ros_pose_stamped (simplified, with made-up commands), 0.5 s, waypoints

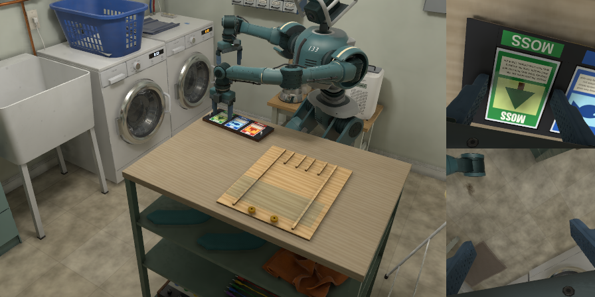R 382 -244 160, -1 1 -100, 99 16 -1, 110. L 536 -7 30, 0 -1 -100, -43 90 -1, 73. Base. Camera 1259 1448 875, -38 -76 -53, -90 44 1
right_pose: {position: {x: 0.3822, y: -0.2437, z: 0.1596}, orientation: {x: -0.647, y: -0.762, z: 0.000, w: 0.006}}
right_gripper: {position: 0.1100}
left_pose: {position: {x: 0.5360, y: -0.0069, z: 0.0297}, orientation: {x: 0.221, y: -0.975, z: 0.003, w: 0.002}}
left_gripper: {position: 0.0732}
base: {forward: 0.0000, left: 0.0000, turn_left: 0.000}

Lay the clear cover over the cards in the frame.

right_pose: {position: {x: 0.4090, y: -0.2347, z: 0.1546}, orientation: {x: -0.692, y: -0.722, z: -0.022, w: -0.011}}
left_pose: {position: {x: 0.5382, y: -0.0024, z: 0.0547}, orientation: {x: 0.220, y: -0.975, z: 0.005, w: 0.001}}
